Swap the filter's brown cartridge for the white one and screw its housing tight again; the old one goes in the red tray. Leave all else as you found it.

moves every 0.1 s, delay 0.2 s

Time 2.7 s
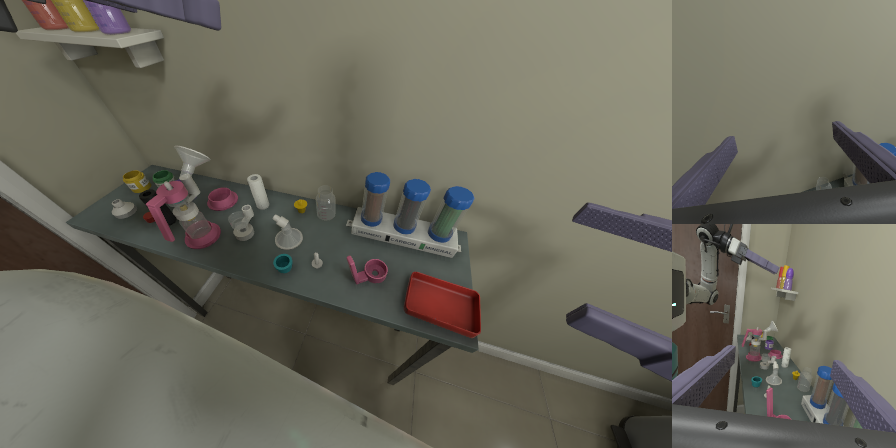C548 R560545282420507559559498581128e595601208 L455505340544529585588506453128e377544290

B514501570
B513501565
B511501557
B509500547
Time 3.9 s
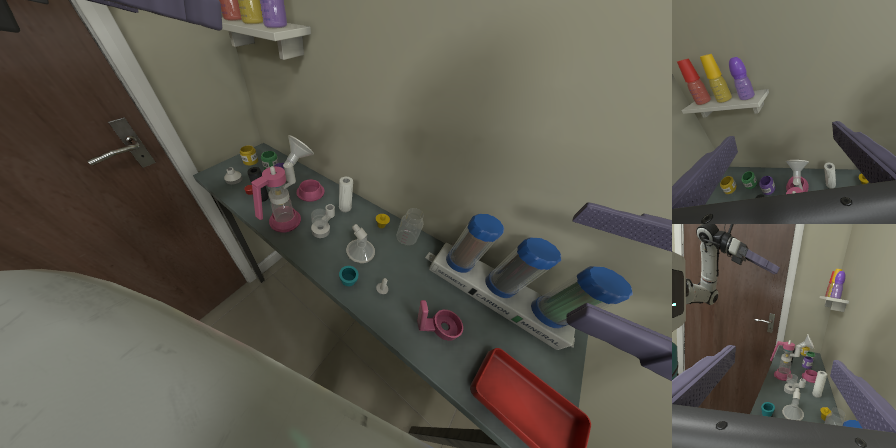C548 R561545282420507559559498581128e594601204 L455505340544529585588506453128e378543292

R501502507495505497460
R502505514489510494460
R503507518485513493460
R505508521483516493500
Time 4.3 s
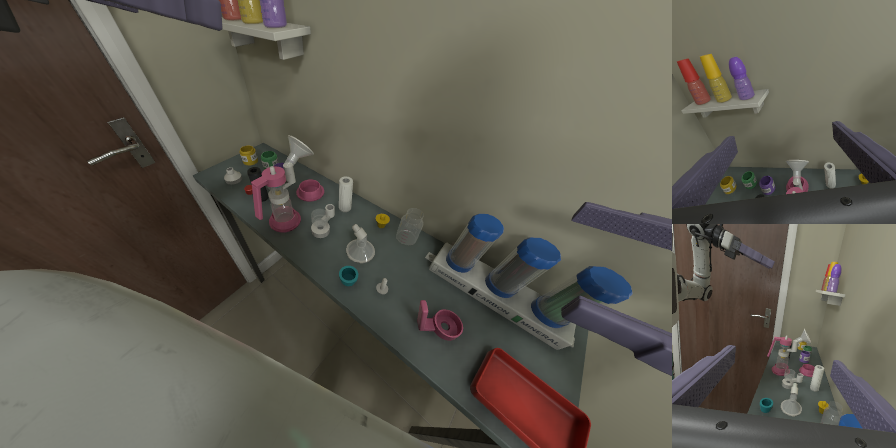C548 R561546285425516564565501576128e598598203 L455505340544529585588506453128e378543292

R507508521482519493460
R508508520481521493470e536462513
R509509518481522494500e532459521
R510509517482524496500e525459528
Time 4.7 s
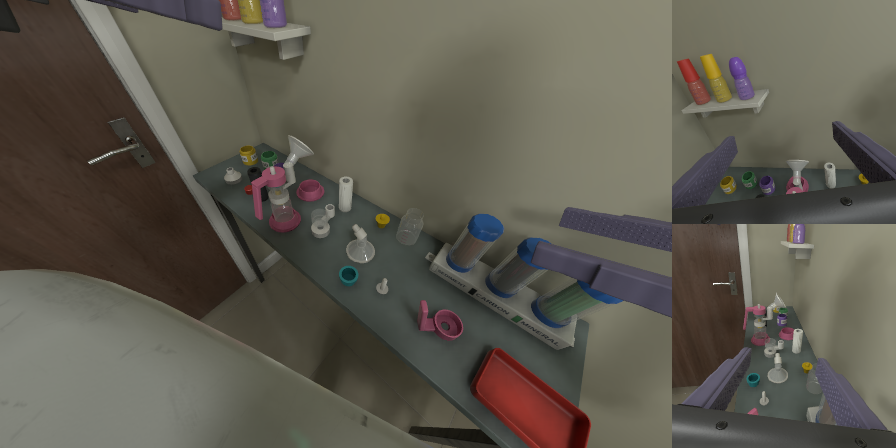C548 R564549294447543574584512553071e614584207 L455505340543529585588506453128e378543292

R510509515483525497500e517462536
R508508513485525498500e509463542
R506507512486526499500e506458542
R506507511486527499500e504452540
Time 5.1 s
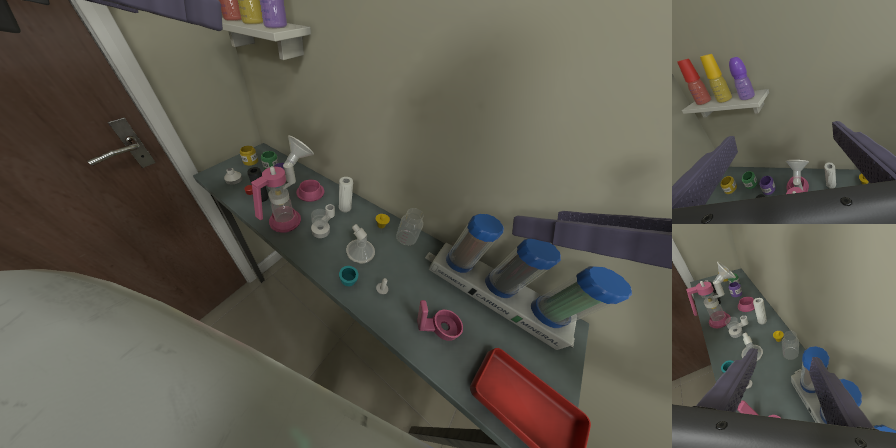C548 R568553301478564573598516515071e622567222 L455506340543529585588506453128e378543292

R505507509487527500500e500452536
R503507508488527501500e494454534
R502507508489528502500e489455532
R501507507490528502500e487458529
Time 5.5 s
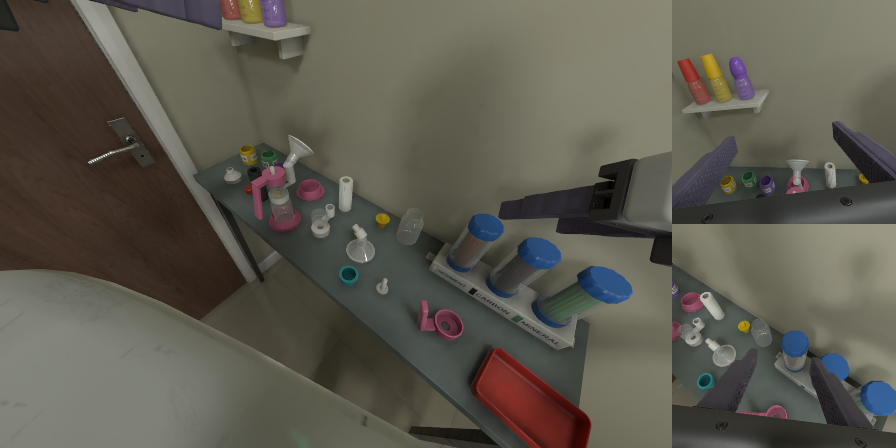C548 R570556305507578562594514470071e622546239 L455505340543529585588506453128e378543292

R501507506491528503500e484461524
R501507506492528503500e482462521
R500507506493528503500e483465517
R500508506493529504500e482469515
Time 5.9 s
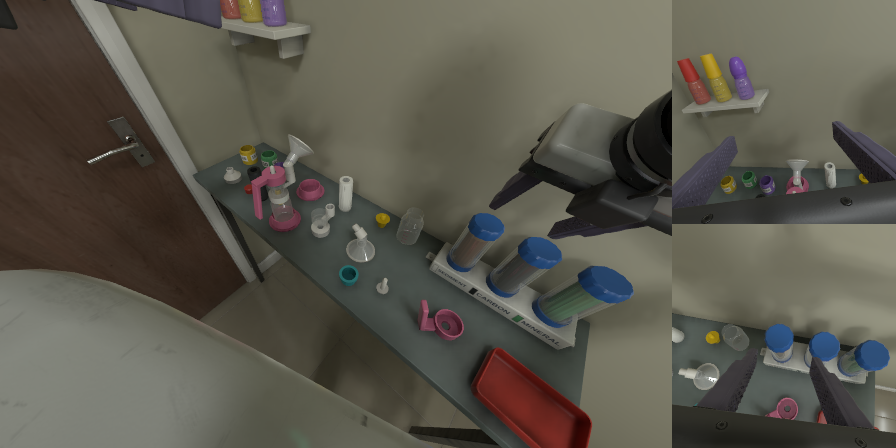C548 R571560309528587542572510431071e615528250 L455505340543529585588506453128e378543292

R501508506494529504500e481469512
R502508507496529504500e482471509
R502509507497529504500e481474508
R502510507497529504500e480476508
